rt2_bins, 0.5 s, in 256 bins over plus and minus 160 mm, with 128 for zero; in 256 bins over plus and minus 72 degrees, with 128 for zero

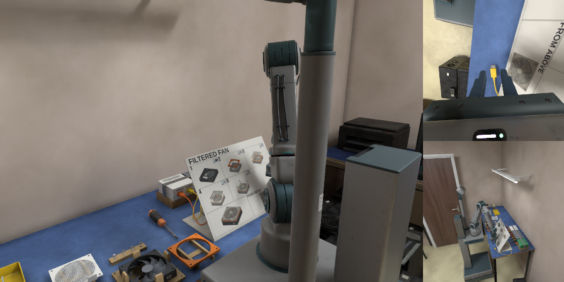R 283 -281 84, -1 0 -100, 96 28 0, 28. Base. Camera -327 590 612, 73 -62 -28, -66 -75 -3

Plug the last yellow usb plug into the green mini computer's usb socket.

0 134 104 86 115 124 128 191 128 128 128
